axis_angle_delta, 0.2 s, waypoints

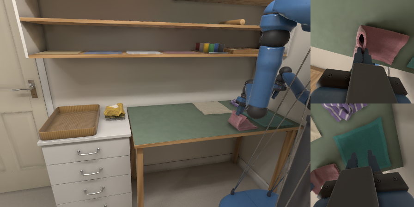R 445 -252 179, 27 0 -96, -17 -98 -5, 31. L 353 92 102, 4 19 -98, 0 -98 -19, 6. Base. Camera -653 939 620, 91 -20 -36, -21 -98 2

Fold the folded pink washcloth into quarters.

right position: 0.0 0.0 0.0
left position: 0.1 -2.2 0.0; rotation: 1.00 -0.09 0.00 2.1; gripper: 0.7
